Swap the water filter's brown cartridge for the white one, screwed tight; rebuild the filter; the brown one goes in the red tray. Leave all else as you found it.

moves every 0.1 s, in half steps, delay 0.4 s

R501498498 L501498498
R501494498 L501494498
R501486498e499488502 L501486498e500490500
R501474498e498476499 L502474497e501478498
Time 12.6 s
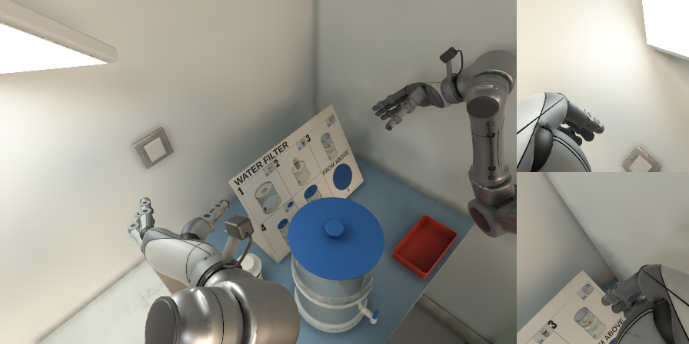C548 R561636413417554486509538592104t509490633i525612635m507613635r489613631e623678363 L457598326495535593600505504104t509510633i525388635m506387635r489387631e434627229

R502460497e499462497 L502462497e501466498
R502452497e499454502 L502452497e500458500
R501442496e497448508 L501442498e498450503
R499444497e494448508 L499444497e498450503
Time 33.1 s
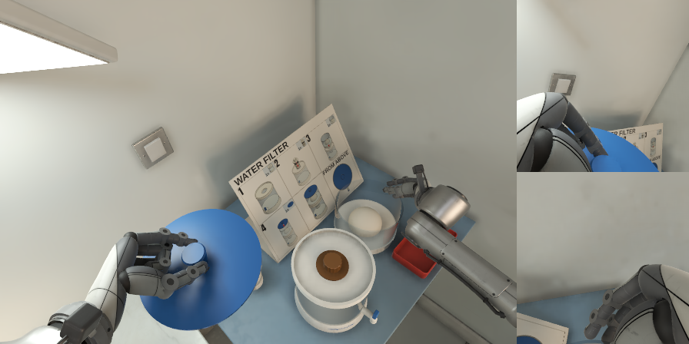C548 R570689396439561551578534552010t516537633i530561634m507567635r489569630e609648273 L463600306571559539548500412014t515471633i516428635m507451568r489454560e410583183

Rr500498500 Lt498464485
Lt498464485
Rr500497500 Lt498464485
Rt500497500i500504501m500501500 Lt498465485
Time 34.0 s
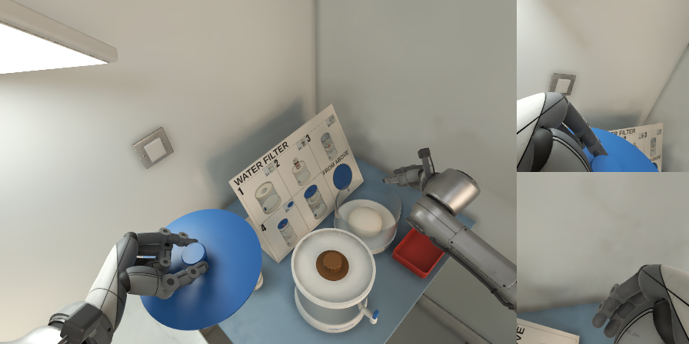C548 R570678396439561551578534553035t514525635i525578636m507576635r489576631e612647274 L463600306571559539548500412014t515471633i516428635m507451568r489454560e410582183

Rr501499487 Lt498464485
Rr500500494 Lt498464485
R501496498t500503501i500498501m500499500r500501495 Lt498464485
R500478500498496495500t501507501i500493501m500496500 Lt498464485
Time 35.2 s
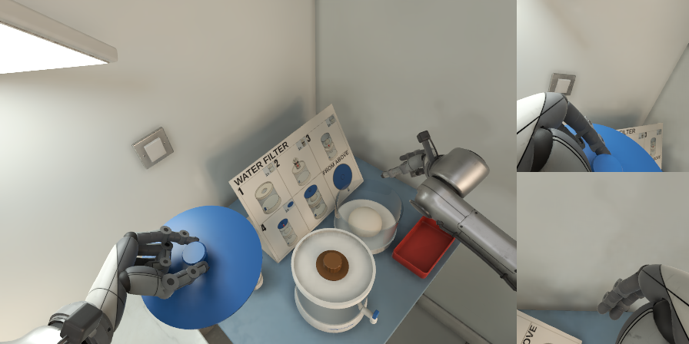C548 R569664396442570542575525561077t511505634i526596636m507600636r489544571e616644279 L463600306571559539548500412014t515471633i520429635m507451568r489454560e410582183

R436486424493470473500t500506499i500496499m500497499r500500499 Lt498464485
R433494421493470473500t500499500i500500499m500499500r500499500e485498509 Lt498464485
R431496420495472473500t500502500i500498500m500499500e480496511 Lt498464485
R430498417495472473500e475496511 Lt498464486
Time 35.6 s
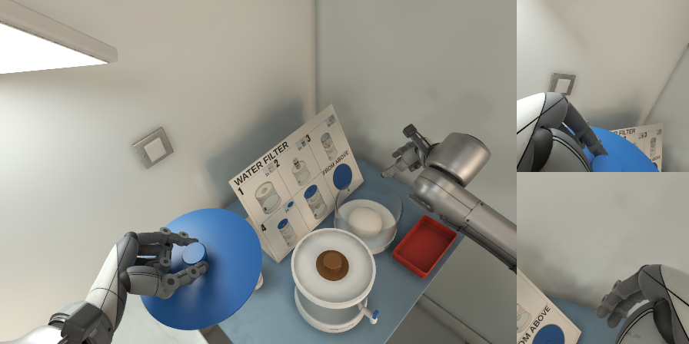C548 R561654387449581529566514574061t512512634i526590636m507589636r489544571e620640284 L463600306571559539548500412014t515471633i517429635m507451568r489454560e410583183

R430498417495472473500 Lt498464486
R430498417493470473500 Lt498464486
R428498417493470473500 Lt498464485i503534484
R430496417493470473500e449494516 Lt499464485
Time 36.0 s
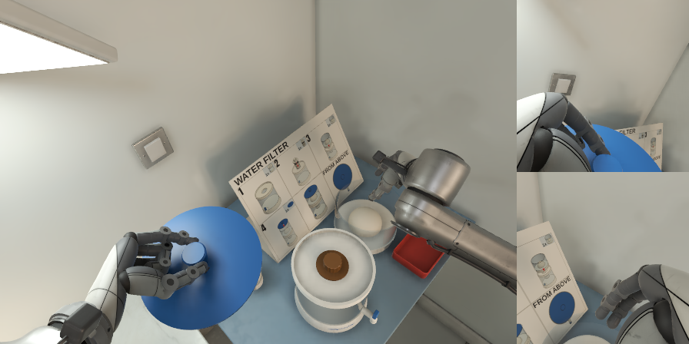C548 R548654370462591517552506585058t512514634i525588635m507587635r489543571e617640285 L463600306571559539548500412014t515471633i519429635m507451568r489454560e410583183

R430498417495472473500e446492517 Lt499464485
R433498421495474473500e443490514 Lt499464486i503534485
R438498428494474475500e440492510 Lt499464486
R451504443494478480500e453494507 Lt499464486
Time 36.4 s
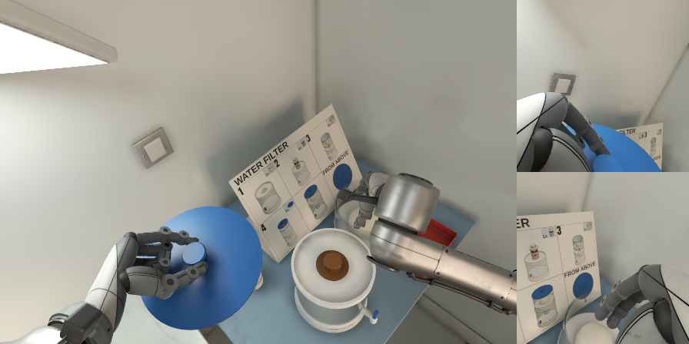C548 R534654354478597508534501594057t513514634i525587636m507587635r489543571e610639286 L463600306571559539548500412014t515471633i519429635m507451568r489454560e410582183

R469510462496484485500 Lt499464485
R485508480497492492500 L503496499t500464485
R497504492499496497500 Lt500464485
Lt500464485
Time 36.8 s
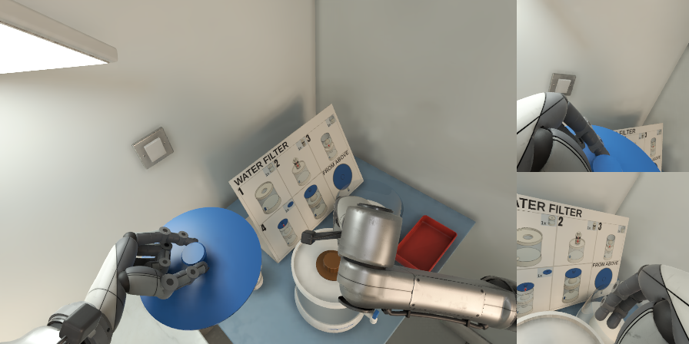C548 R522654339495600502516499599057t513514634i525587636m507587635r489543571e600638289 L463600306571559539548500412015t515471633i518429635m507451568r489454560e410582183

Lt500464485
Ri500499500m500499500 Lt500464485
R503516499t501504500i500496500m500495500 Lt500464485
R503538499i500495500m500495500 Lt500464485
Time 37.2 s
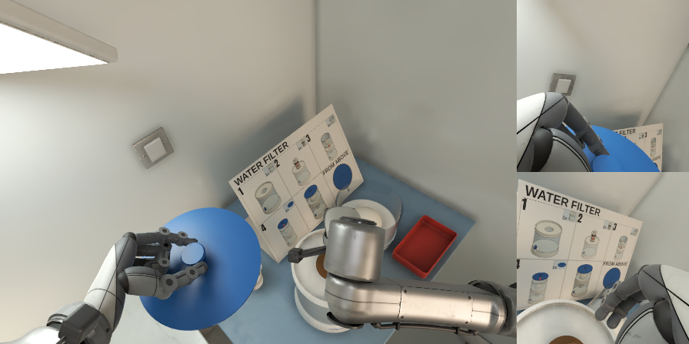C548 R519655335500600500511499599057t513514634i525587636m507587635r489543571e596638289 L463600306571558539548500412015t515471633i518429635m507451568r489454560e410583183

R503556499t501504500i500495500m500495500 Lt500464485
R503560499t501504500i500494500m500495500 Lt500464485
R504554500t501504500i500494500m500495500 Lt500464485
R503544499t501504500i500494500m500495500e508504493 Lt500464485
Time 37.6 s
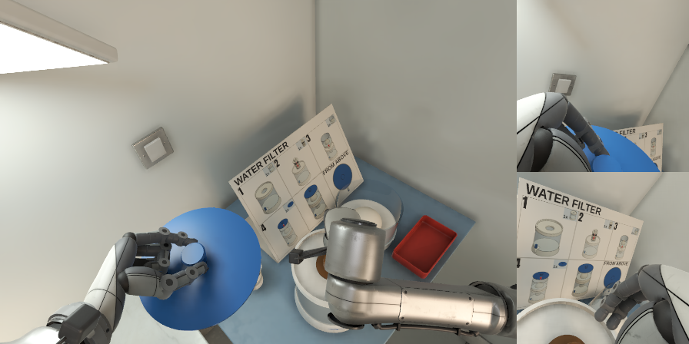C548 R519658335500600500511500599052t513516634i525585636m507584635r489543571e596638289 L463600306571559539548500412015t515471633i518429635m507451568r489454560e410583183

R503526499t501504500i500494500m500495500 Lt500464485
Rt501504500i500494500m500495500 Lt500464485
Rt501504500i500499500m500495500 Lt500464485
Rt500499500m500495500 Lt501464485
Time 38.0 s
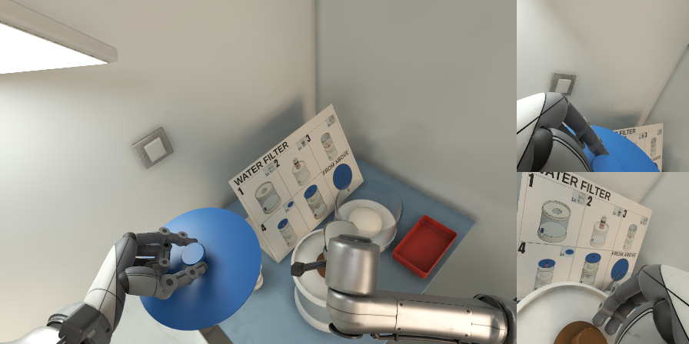C548 R519670335501600500511500599040t514521634i525577636m507578635r489543571e598641285 L463600306571559539548500412015t515471633i518429635m507451568r489454560e410583183

Rt500506499i499494499m500497499 Lt501464485
R501502498t502521495i498486496m500491496r500501498 Lt501464485
R502506496t503533489i498480494m499485493r500500497 Lt501464485
R502508496t504539485i497478493m499483492r500500497 Lt501464485
R502510496500496500500t504538486r500500497 Lt501464485
R501510498498492499500t504538486r500500497 Lt501464485
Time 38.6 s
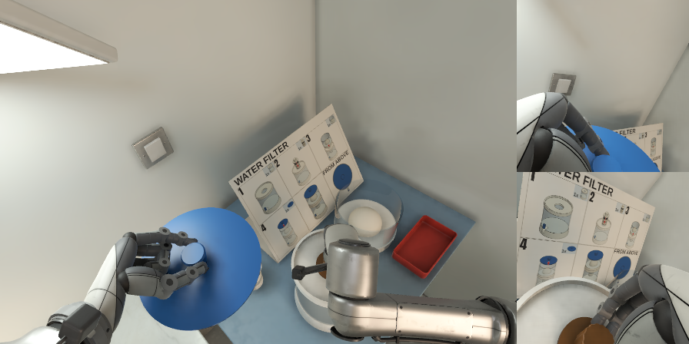C548 R519672335500600500511500599034t514523634i526574636m507573636r489543571e599641284 L463600306571559539548500412015t515471633i518429635m507451568r489454560e410583183

R503510499498488499500t504537486r500500497 Lt501464485
R503512499498480499500t504537486i498477492r500501497 Lt501464485
R501512498500468500500t504537485r500501497 Lt501464485
R501514498500440500500t503537486r500501497 Lt501464485
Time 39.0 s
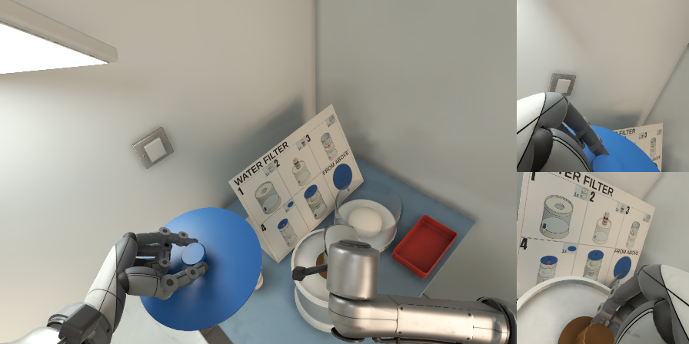C548 R519672335500600501510499600030t515526634i525573636m506571635r489543568e600641284 L463600306571559539548500412015t515471633i518429635m507451568r489454560e410582183

R501512498498408499500t503538486r500501497 Lt501464485
R502512496498388499500t503538486i497478493m500484494 Lt501464485
R500512496497382501500t503538486r500501499 Lt501464485
R501514494497384501500t503538486r500502499 Lt501464485
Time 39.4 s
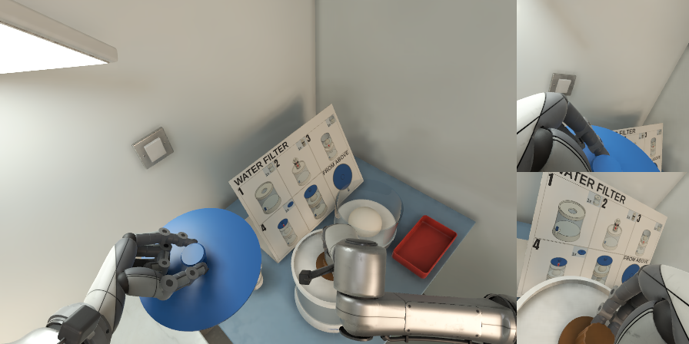C548 R519672335500600501497499600030t515526634i526573636m506571634r489544564e604640286 L463600306571558539548500412015t515471633i518429635m507451568r489454560e410583183

R502514492497384501500t503538486 Lt501464485
R502514492497384501500t503538486 Lt501464485
R503514493496386498500t503538486 Lt501464485
R505514494496388498500t503538486 Lt501464485
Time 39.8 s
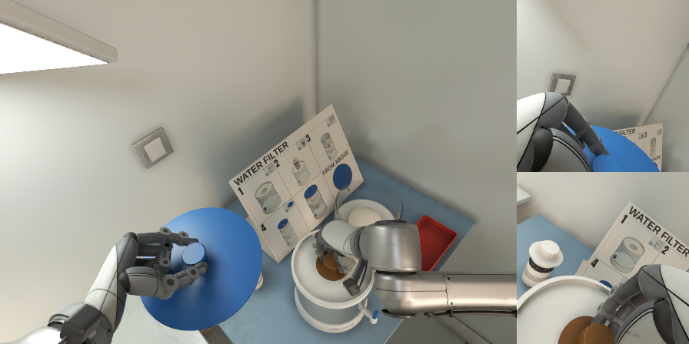C548 R518672336501600501433500574030t515526634i525573635m506571634r489545561e621629296 L463600306571559539548500412015t515471633i518429635m507451568r489454560e410583183

R505512494496386498500t503538486 Lt502464485
R506512492496386498500t504538486m500484493 Lt502464485
R506510492496384498500t504538486 Lt502464485
R508512493496384498500t504538486 Lt502464485
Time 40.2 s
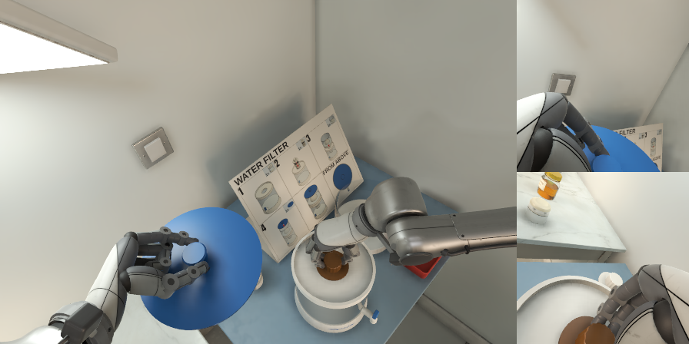C548 R518672335501600501400501502030t515526634i525573635m506571634r489547560e626606313 L463600306571559539548500412015t515471633i518429635m507451568r489454560e410583183

R508512493498384499500t504538486 Lt502464485
R508512493499384497500t504538486 Lt502464485
R510512493500386496500t504538486 Lt502464485
R509512495500420496500t504538486 Lt502464485
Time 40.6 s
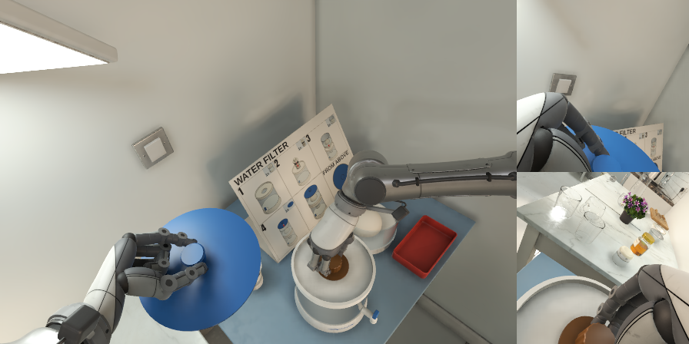C548 R518672335500600501429501430030t515526634i525573635m506571634r489547560e610596320 L463600306571559539548500412014t515471633i518429635m507451568r489454560e410583183

Rt504538485 Lt502464485
R508512497499492497500t504538485 Lt502464485
Rt504539486 Lt502464485
Rt504539486 Lt502464485
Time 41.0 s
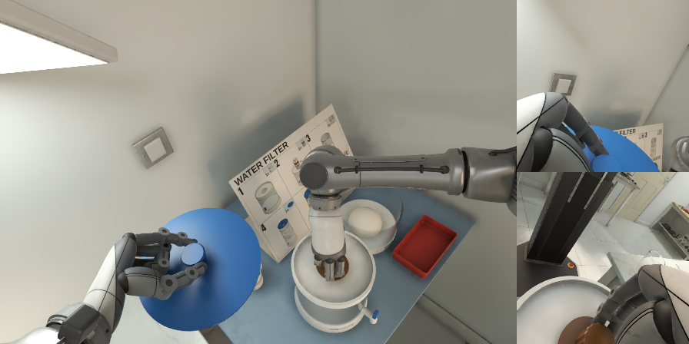C548 R518672335499600500501500400030t514525634i525572635m506571634r489547560e587595320 L463600306571558539548500412014t515471633i518429635m507451568r489454560e410582183

R508512497t503533490i498482495m499487495 Lt502464485
R508510497t501515497i499492498m500494498 Lt502464485
R508508497500502500500t500500499i499500500m501500500 Lt502464485
R508506497500506500500t500500499i500501500m501501500 Lt502464485
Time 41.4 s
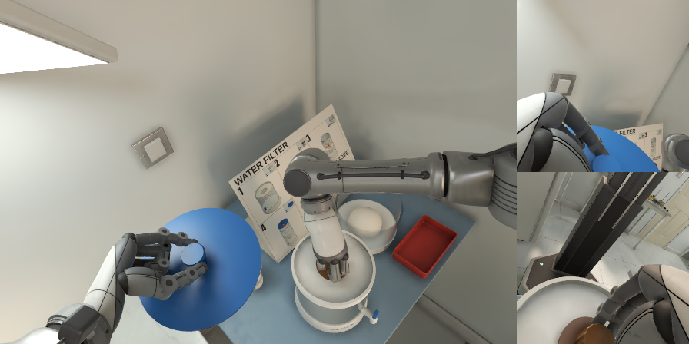C548 R518672334500600500517500401030t514525633i525572635m507570634r489547560e582595319 L463600306571559539548500412014t515471633i518429635m507451568r489454560e410582183

R507504499500510500500t500501500i500501500m500501500 Lt502464485
R506492501500514500500t500501500i500502500m500501500 Lt502464485
R507482499500518500500t500499500i500503500m500502500 Lt503464485
R505470498500528500500t499497500i500507500m500507500r500499502e524486509 Lt503464485
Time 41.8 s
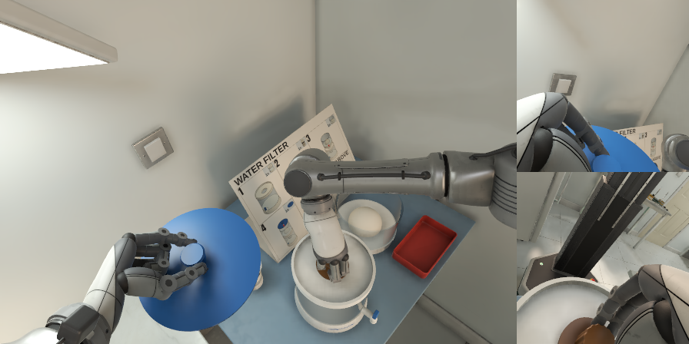C548 R518672334500600500516500401033t514522633i525573635m507571634r489547560e582595319 L463600306571558539548500412014t515471633i518429635m507451568r489454560e410582183

R503466497500538500500t499495500i500509500m500511500r500497506e534484511 Lt503464485
R503474499500562500500i500506500m500508501r500497507e558492509 Lt503464485
R503488499499590502500t500499501r500498507e586506504 Lt503464485
R503496499501606503500t500501501r500499505e605510497 Lt503464485
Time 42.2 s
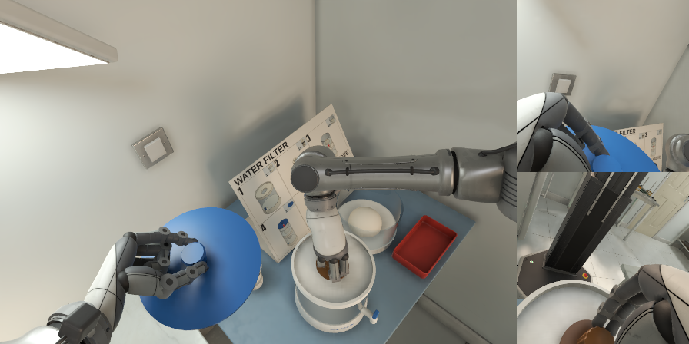C548 R519670334500600500505500400038t514520633i525575635m507574634r489547560e586595320 L463600306571558539548500412014t515471633i518429635m507451568r489454560e410582183

R504498500501610503500t500502500 Lt503464485
R504498500501610503500r500500502 Lt503464485
R503498499501608503500 Lt503464485
R502500496500606504500e579536468 Lt503464485
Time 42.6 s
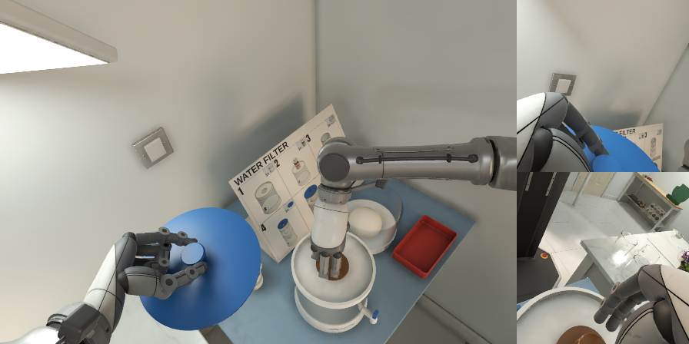C548 R519666334501600500456501410050t513517634i525583635m507583635r489543569e599593322 L463600306571558539548500412014t515471633i518429635m507451568r489454560e410582183

R500498496500606504500e563570454 Lt503464485
R501498494502608505500 Lt503463485
R498498495503608503500 Lt503463485
R497498497504610502500 Lt503464485
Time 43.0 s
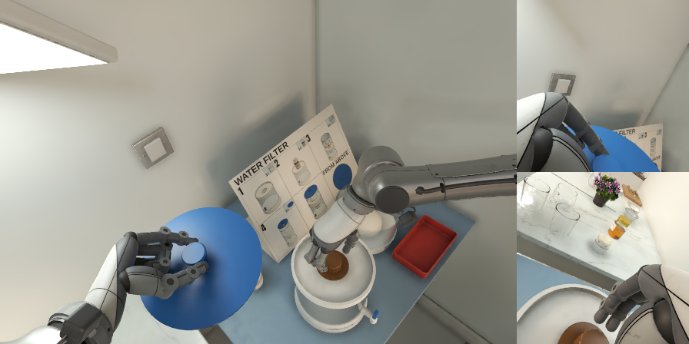C548 R519666335502600500406502466048t513518634i525583635m507583635r489543571e620594320 L463600306571559539548500412014t515471633i518429635m507451568r489454560e409583183

R498500499504612502500 Lt503464485
R499500497504614500500 Lt503464485
R501500498504614500500 Lt503463485
R501498498503612497500 Lt503463485
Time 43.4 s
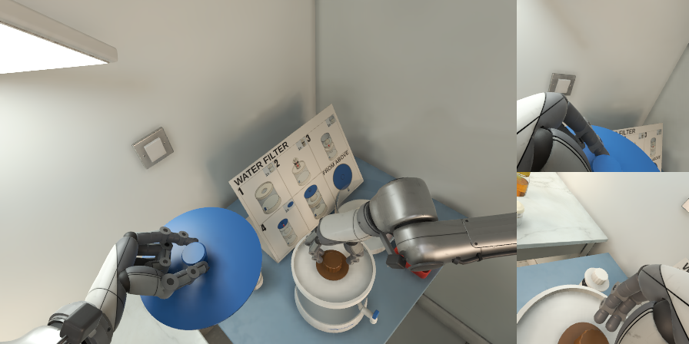C548 R519666334501600498408501539048t513518634i525583635m507583635r489543571e629610309 L463600306571559539548500412014t515471633i518429635m507451568r489454560e410583183

R501500498502612496500 Lt503463485
R499498497502584496500 Lt504464485
R500498496503542497500 Lt504464485
Lt504463485
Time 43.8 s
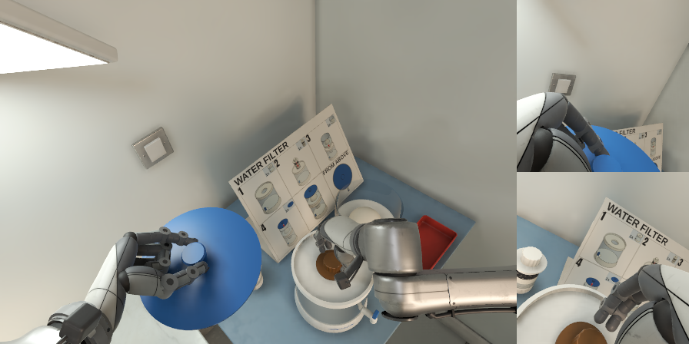C548 R519666334499600499464500593048t513518634i525583635m507583635r489543571e618630297 L463600306571559539548500412014t515471633i518429635m507451568r489454560e410583183

R503500497502502496500 Lt504463485
Lt504463485
Lt504463485
R502506501t501503500i500496500m500496500e502494505 Lt504463485
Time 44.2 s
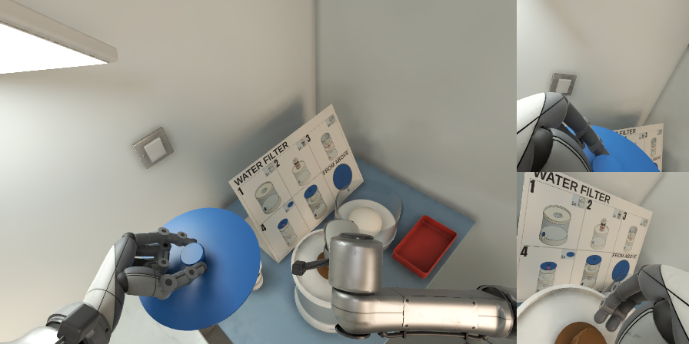C548 R519666334499600500511500599048t513518634i525583635m507583635r489543571e601638289 L462600306571558539548500412014t515471633i518429635m507451568r489454560e410583183

R503518503500498500500t501504500i500495500m500495500 Lt504463485
R503524503t501504500i500495500m500495500 Lt504463485
R502522501499498502500t501504500i500495500m500495500 Lt504463485
R503514499499496502500i500495500m500495500 Lt504463485
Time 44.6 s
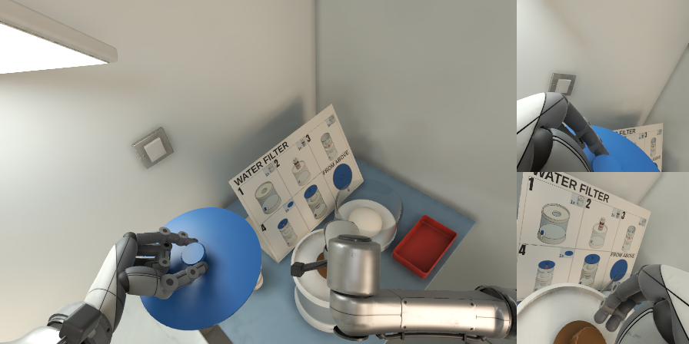C548 R519667334500600500511500599048t513519634i525582635m507583635r489543571e600638289 L463600306571559539548500412014t515471633i518429635m507451568r489454560e410583183

R503506499500496500500t500503500i500498500m500495500 Lt504463485
R503500499500492500500t499500500m500499500 Lt504463485
R501500498500484500500t501515497i499492498m500494497r500500498 Lt504463485
R502500496500474500500t503529492i499485496m499487495r500500497 Lt504463485
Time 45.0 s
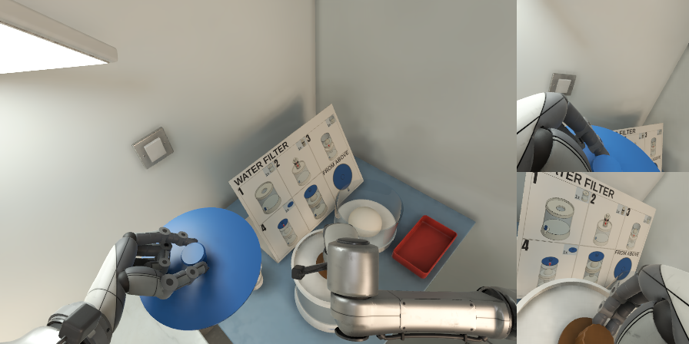C548 R519671335500600500509500600037t514523634i525576636m507576635r489543571e601638288 L463600306571559539548500412014t515471633i518429635m507451568r489454560e410582183

R503498499500466500500t502527492r500500497 Lt504463485
R503498499499444502500t502526492i498484496m500487495r500500497e557472528 Lt504463485
R501500498499416502500t502526492m500487496r500500497 Lt504463485
R501500498499396502500t502526492r500500497 Lt504463485
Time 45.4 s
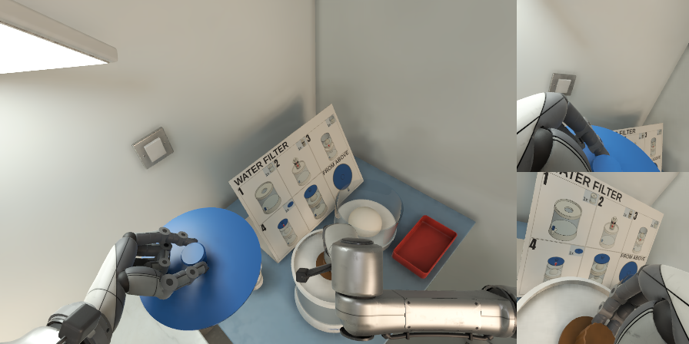C548 R519672335501600500501500600033t514525634i525575635m507574635r489543570e603638289 L463600306571559539548500412014t515471633i518429635m507451568r489454560e410582183

R501502498499388502500t502530490i498483495m500486495r500501497e583416560 Lt504463485
R502502496499386502500t503533488i498480494m500484494r500501497 Lt505463485
R502502496497388501500t503537486i498479493m500482493r500501497 Lt505463485
R502502495497392501500t503536486 Lt505463485
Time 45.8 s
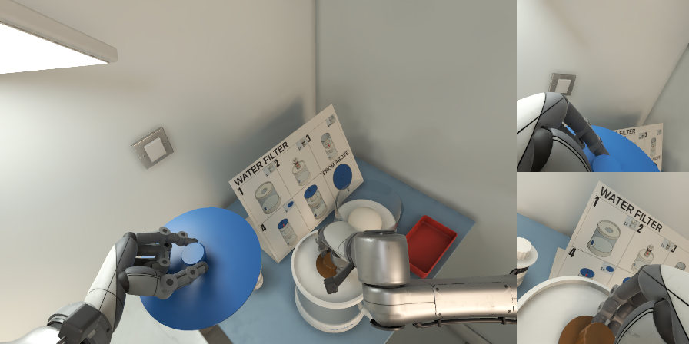C548 R519672335501600500456500590031t515527634i525575635m506573635r489543566e615633294 L463600306571559539548500412014t515471633i518429635m507451568r489454560e410583183

R502502495497398501500t503536486r500501498 Lt505463485
R504504495496402500500t503536486e455402561 Lt505463485
R504504495496404498500t503536486r500502499 Lt505463485
R504502495498402499500t503536486 Lt505463485
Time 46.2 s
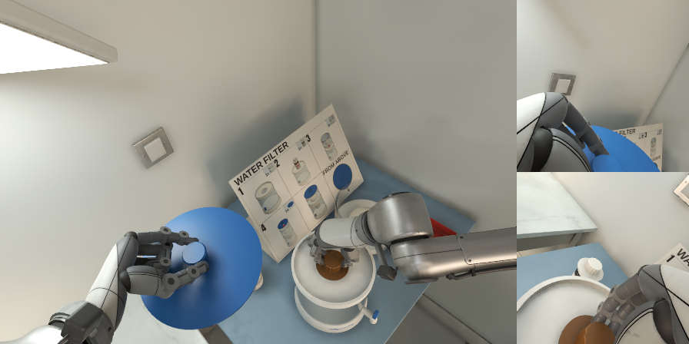C548 R519672335501600501405501531030t515527634i526574635m506573635r489545562e628613307 L463600306571559539548500412014t515471633i518429635m507451568r489454560e410583183

R504502495498396499500t503536486 Lt505463485
R504502495497392497500t503536486i497478493 Lt505463485
R505502494497388497500t503536486 Lt505463485
R505502494499386497500t503536486 Lt505463485
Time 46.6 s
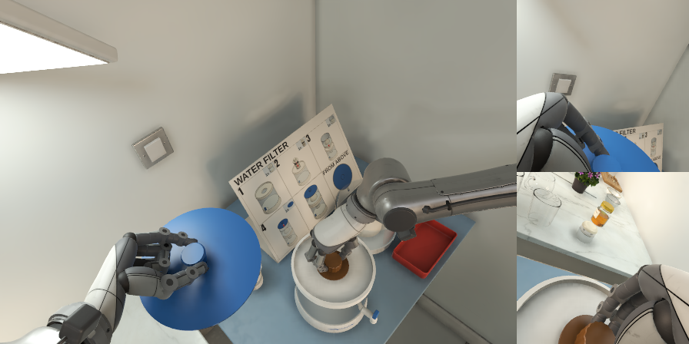C548 R518672336500600501407500463030t515527633i526574635m506573635r489546560e621594319 L463600306571559539548500412014t515471633i518429635m507451568r489454560e410583183

R507504494499386497500t503536486 Lt505463485
R506502496500394496500t503536486e376490487 Lt505463485
R508502497501432494500t503536486m500483493 Lt505463485
R508502497500472496500t503537486 Lt505463485
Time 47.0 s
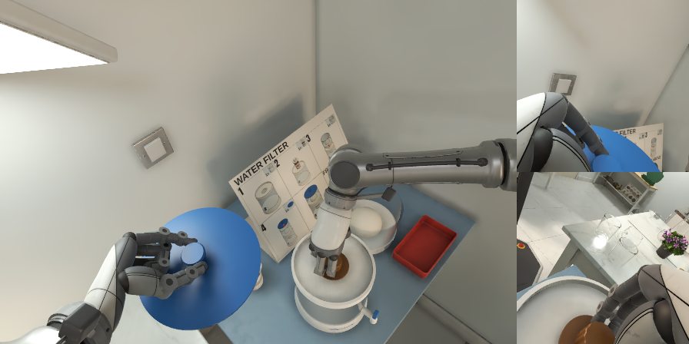C548 R518671335498600501458500409030t515527634i527574635m506573635r489547560e603593322 L463600306571559539548500412014t515471633i518429635m507451568r489454560e410582183

Rt503537486 Lt505463485
Rt503537486 Lt505463485
Rt502529491i497484496m500487496 Lt505463485
R507502499501502498500t500510498i499495499m500496499 Lt505463485
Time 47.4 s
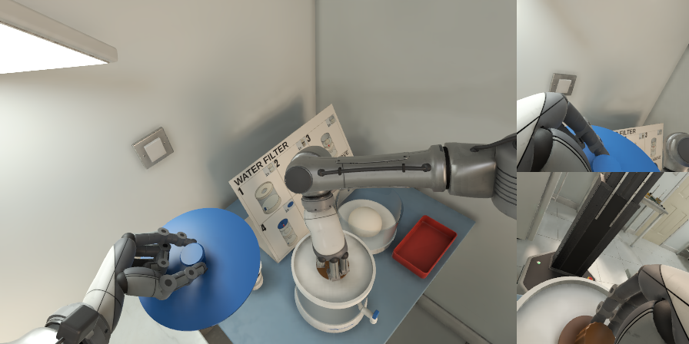C548 R518671335499600500516500401030t515527634i527574635m506572635r489547560e583592321 L462600306571558539548500412014t515471633i518429635m507451568r489454560e410582183

R507500499501504498500t500499500i501500500m500501500 Lt505463485
R509500500501506498500i500501500 Lt506463485i505533486
R507496499501510498500i500501500 Lt506463485
R507490499500514500500t500501500i500501500m500501500 Lt506463485
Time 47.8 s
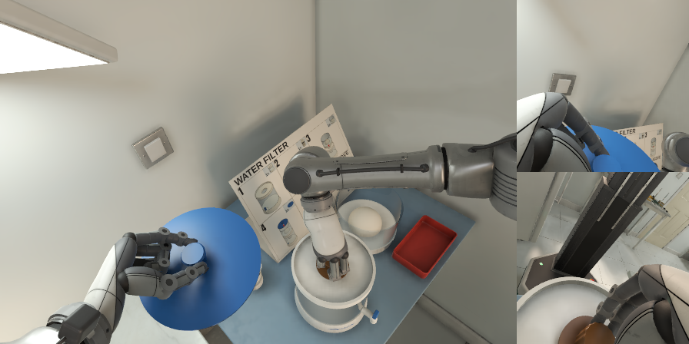C548 R518671335499600500517500401031t515526634i526574635m506573635r489547560e582592321 L463600306571558539548500412014t515471633i518429635m507451568r489454560e410582183

R505482498500520500500t500499500i500503500m500502500 Lt505464485
R504474500500530500500t499495500i500506500m500506500r500499503 Lt505464485
R503474499500542500500t499493500i499507500m501509500r500497506 Lt505464485
R503482499500568500500t499496500m501506500r500497507 Lt505464485
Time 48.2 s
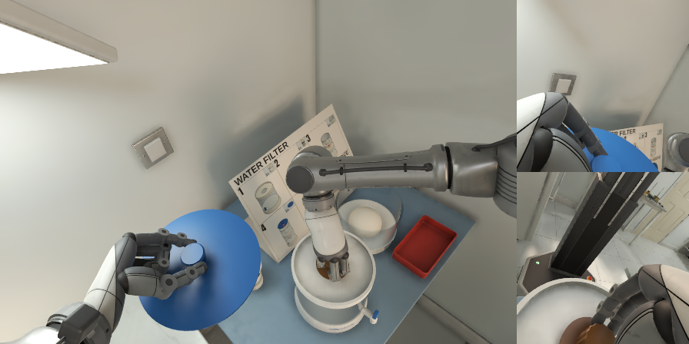C548 R518671335500600500511500401036t514523634i527575635m506575635r489547560e583592321 L463600306571558539548500412014t515471633i516428635m507451568r489454560e410582183

R502492496500594500500m501502500r500498507e588502505 Lt505464485
R505498498499608502500t500501500e603500501 Lt505464485
R504498500499610502500r500500503 Lt505464485
R504498500501608503500 Lt505464485
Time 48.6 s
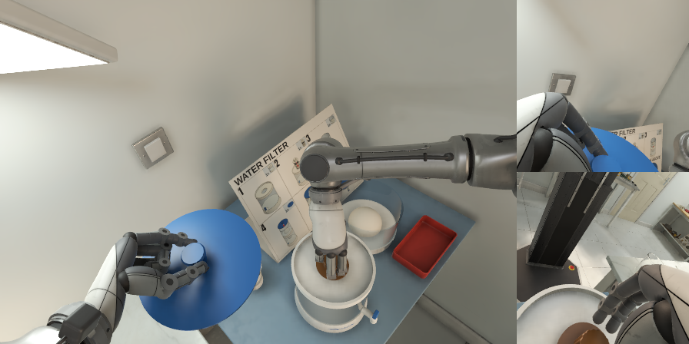C548 R519667335500600501487501401048t513518634i526582636m506583635r489544565e590590322 L463600306571558539548500412014t515471633i516428635m507451568r489454560e410582183

R501500498501604503500 Lt505464485
R501500494500600504500e574524477 Lt505464485
R499498493500596504500e563580454 Lt505464485
R501498494503600503500e546616438 Lt505464485
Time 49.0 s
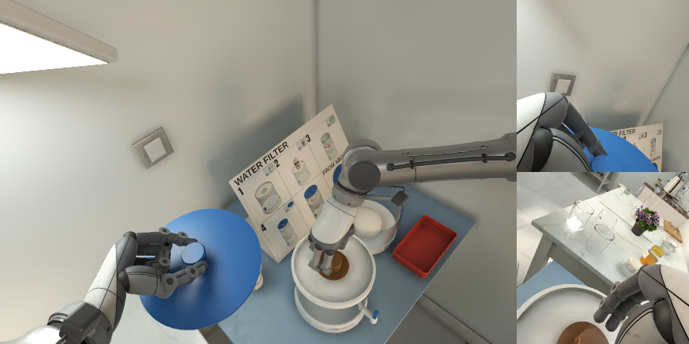C548 R519667335502600500423502436049t513518634i526583635m507583635r489543571e610590323 L463600306571559539548500412014t515471633i516428635m507451568r489454560e410582183

R501498498504606502500 Lt505464485
R499498497504610502500 Lt504464485
R499500497504612502500 Lt504464485
R499500497504614500500 Lt504464485
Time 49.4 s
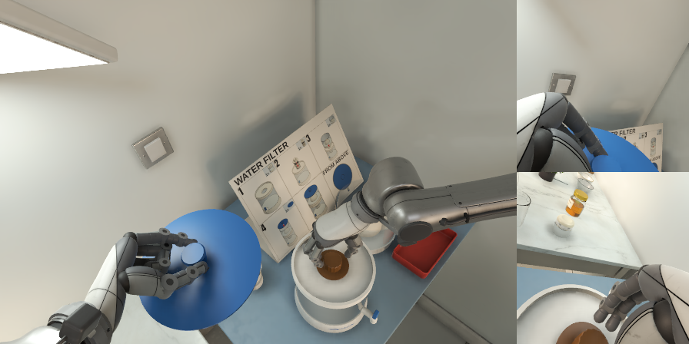C548 R519666335502600499400502501048t513519634i526583635m507583635r489543571e626595318 L463600306571559539548500412014t515471633i516428635m507451568r489454560e410582183

R498500499504612500500 Lt504464485
R499500497503612499500 Lt504464485
R501500498503612497500 Lt504464485
R502498496503590497500 Lt504464485
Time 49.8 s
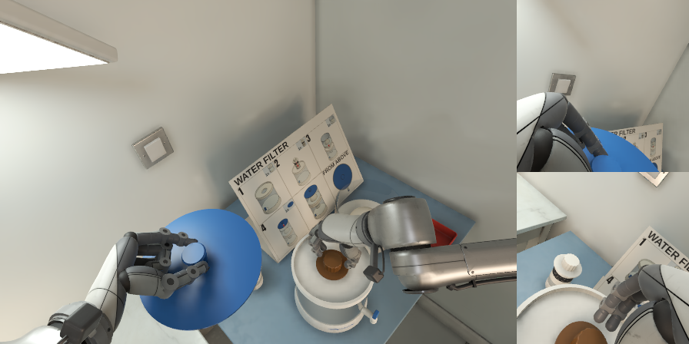C548 R519666335500600498429501571048t513519634i526583635m507583635r489543571e626618304 L463600306571559539548500412014t515471633i516428635m507451568r489454560e410583183

R500498496502546496500e440514486 Lt504464485
R502498496502514496500 Lt504464485
Lt504464485
Lt504464485
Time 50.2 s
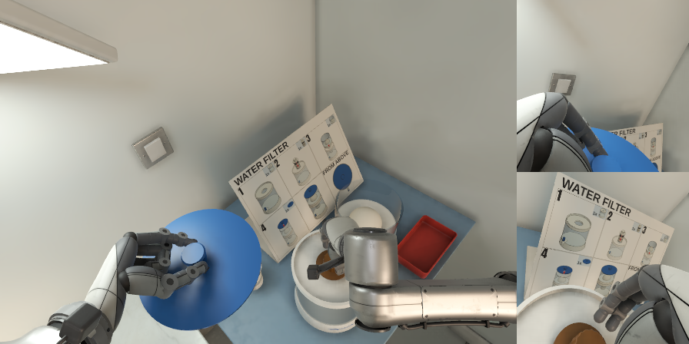C548 R519667335498600499499501600048t513519634i526583635m507583635r489543571e608634293 L463600306571559539548500412014t515471633i516428635m507451568r489454560e410583183

Lt504464485
R500500500t500502500i500498500m500498500 Lt504464485
R502510501t501505500i500495500m500495500 Lt504464485
R504518502500498500500i500495500m500495500 Lt504464485
